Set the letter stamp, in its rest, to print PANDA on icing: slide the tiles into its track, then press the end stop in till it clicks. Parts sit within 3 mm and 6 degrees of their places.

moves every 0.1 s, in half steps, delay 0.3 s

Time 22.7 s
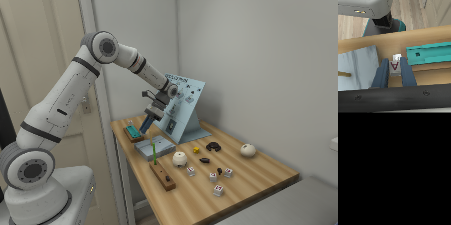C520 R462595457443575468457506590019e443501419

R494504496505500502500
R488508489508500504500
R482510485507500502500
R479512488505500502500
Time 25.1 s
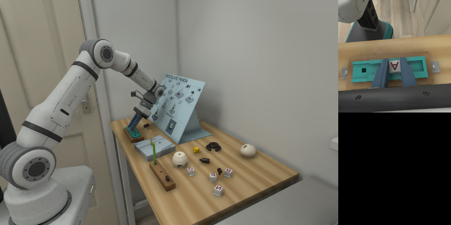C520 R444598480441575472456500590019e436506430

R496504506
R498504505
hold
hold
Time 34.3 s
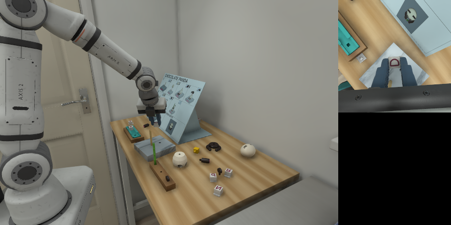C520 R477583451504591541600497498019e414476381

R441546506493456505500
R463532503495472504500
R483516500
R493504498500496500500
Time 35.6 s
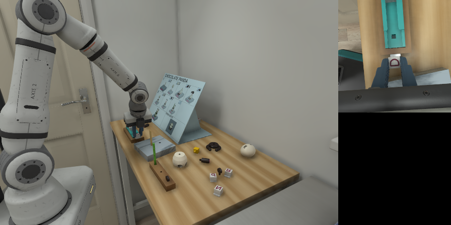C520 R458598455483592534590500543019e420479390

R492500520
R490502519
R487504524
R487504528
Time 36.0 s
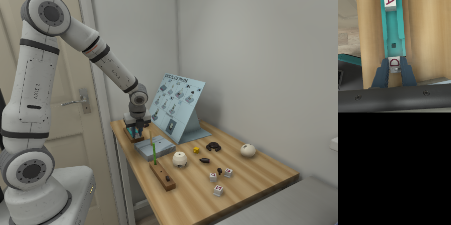C520 R456599460483592536590500543019e420479392

R484502533
R482502538
R476502551
R470502559
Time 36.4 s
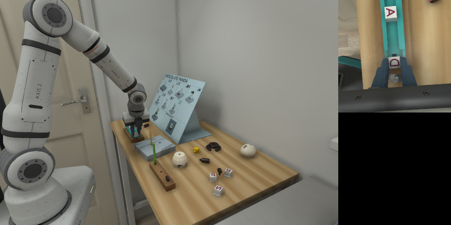C520 R454599465483592536590500543019e420480395

R469502562503500501500
R473502556
R480502545
R487502530
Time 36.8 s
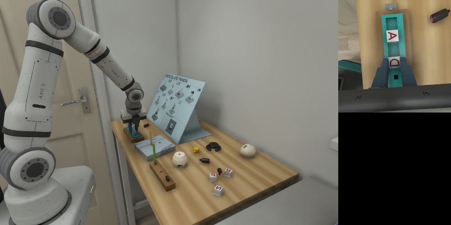C520 R448599476482592536590500543019e419482401

R494502513
R498502505
hold
hold
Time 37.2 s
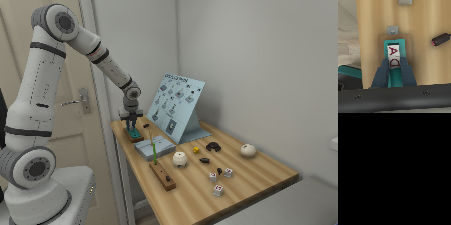C520 R444599484482591537590500543019e419483404

hold
R500500500
hold
hold
hold
R500500500500500500517
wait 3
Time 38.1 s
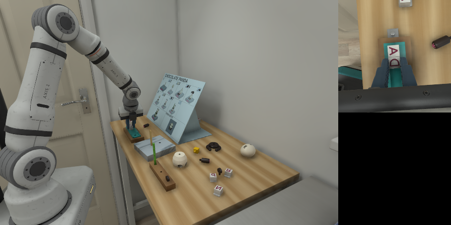C520 R444599484482591537590500543019e419483404

hold
hold
R502494499
R502480499
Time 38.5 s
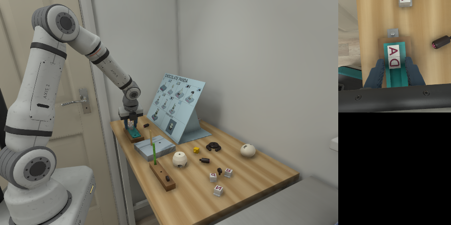C520 R444599484482591537590500543036e419483404

R506464492502504499500
R518448472504508501500
R533438450508514504500
R553436426510520505500
R564440412510524505500
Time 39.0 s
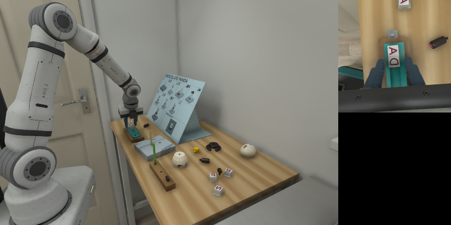C520 R445594483483591538591500542036e417480399

R570446403510526505500
R570454399510526503500
R573462396508528504500
R575470395507528502500
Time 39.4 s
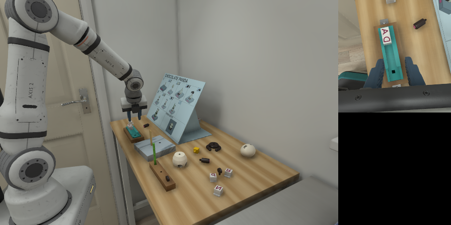C520 R457581467486587547596500528036e412476383

R577478394507528502500
R577488392506528500500
R578496392504528499500
R580506389504528499500
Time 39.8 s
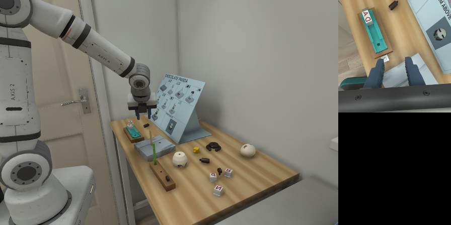C520 R472573445495583555600501508036e407474373

R580514389501530497500
R578520390501530497500
R576522391501528497500
R577528388501528497500
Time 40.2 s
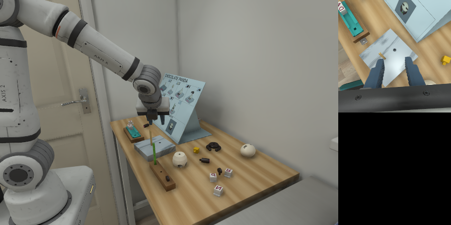C520 R488572422507581559599501488036e409474370

R577530388501528497500
R573532389503528497500
R573536389503528497500
R572540392503528497500
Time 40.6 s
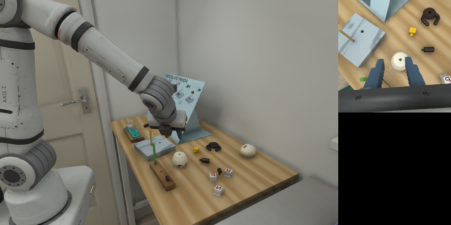C520 R504577398520580557595500468036e419476366

R570544399503530497500
R563544414503528497500
R546538444504522499500
R528526471502514499500
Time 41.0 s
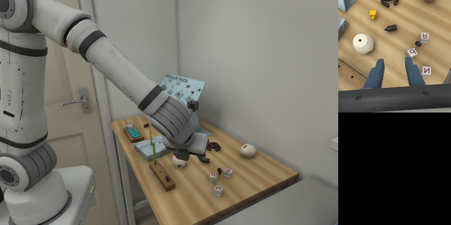C520 R519584375533577555586499450036e432480359

R513514489
hold
hold
hold
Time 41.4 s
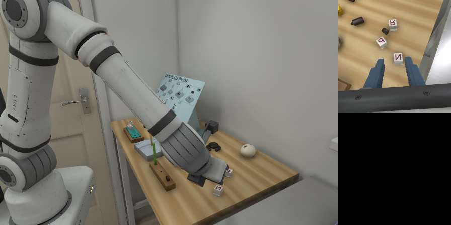C520 R527591365540575552579500438036e439484354

R501504504
R507512508
R514526514
R517536519
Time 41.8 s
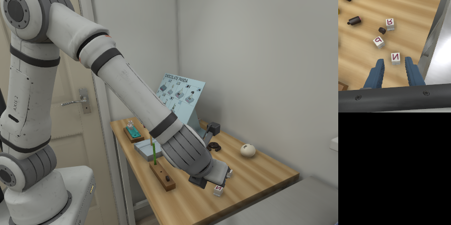C520 R528591365541576551579500438036e439484355

R517544519
R515544518
R511534513
R505520509
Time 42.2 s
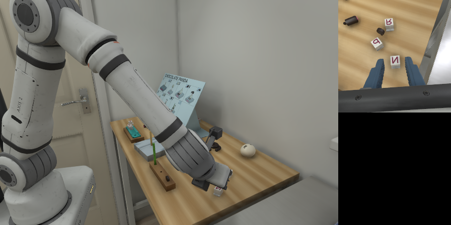C520 R531597368541576551579500438036e445487355

R502508506
hold
R500500500
hold
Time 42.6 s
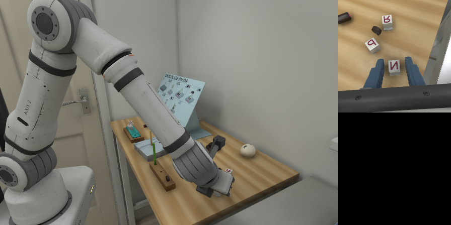C520 R533604370541576551579500438036e449490355

R499500498500500500464
R500500500
hold
hold
hold
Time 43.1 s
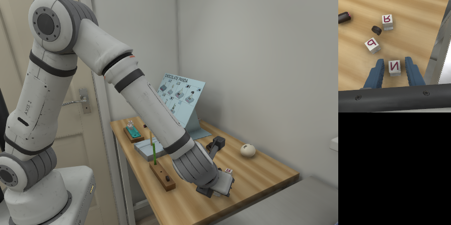C520 R533604370541576551579500438028e450490355

hold
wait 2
R498482501500498500500
R494464506502492499500
R476442529502476499500
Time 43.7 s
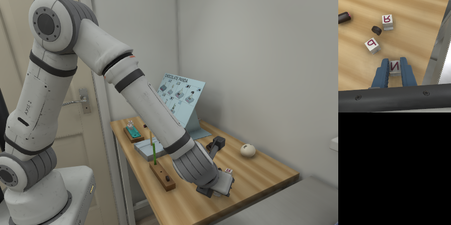C520 R533604370541576551579500438019e450490355

R462432554502456499500
R449434577503442501500
R443448592503436501500
R443462603503434501500
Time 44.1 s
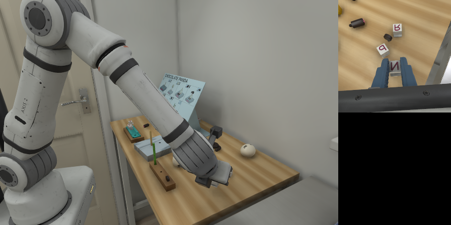C520 R528593376532575558588500452019e444486357

R444470607503432501500
R444478607503432501500
R444484607503432501500
R444490607502432499500
